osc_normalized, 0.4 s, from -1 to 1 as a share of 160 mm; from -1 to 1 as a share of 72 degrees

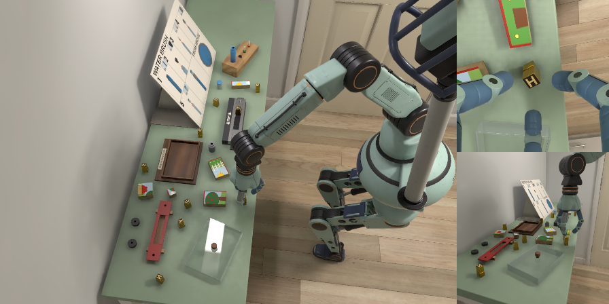R 399 362 68, 0 0 -100, -86 50 0, 43, tips 0 -29 147, 25 14 147, -25 15 146. Base. Camera 251 1000 1243, 17 -54 -82, -95 -30 0

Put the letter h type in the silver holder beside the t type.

[-0.011, -0.003, -0.154, -0.001, 0.001, 0.007, 0.63, 0.000, 0.030, 0.000, -0.026, -0.015, 0.000, 0.021, -0.011, 0.000, 0.000, 0.000, 0.000]
